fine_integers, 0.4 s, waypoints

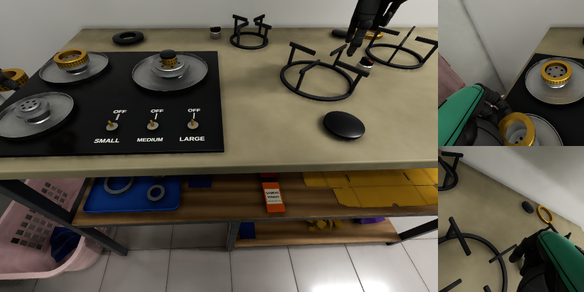R 689 -311 101, 0 0 -100, 93 -36 0, 33, tips 15 13 125, 15 80 126, 6 44 74, -10 40 66, -21 39 60. L 560 372 98, 25 -22 -94, -64 -77 1, 34, tips 15 -13 124, 15 -78 125, 6 -44 63, -10 -43 56, -22 -41 51. Base. Camera 240 -2 286, 64 -2 -77, -2 -100 1
68864,-31090,10080,25877,17746,6,3334,1495,1331,12468,1518,7953,12560,639,4377,7397,-985,4003,6612,-2143,3880,5962,56008,37188,9759,27997,-10083,4815,3387,1542,-1254,12419,1519,-7841,12544,637,-4441,6296,-1004,-4304,5572,-2173,-4141,5060,0,0,0

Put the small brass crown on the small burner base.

68781,-31053,10163,25875,17747,8,3382,1498,1341,12469,1525,7933,12555,641,4379,7408,-991,4010,6557,-2122,3876,5967,55508,37200,6759,27766,-10671,4840,1918,1682,-3502,12038,1753,-5617,12120,639,-4447,6293,-1016,-4331,5552,-2132,-4142,5059,3,-29,-2
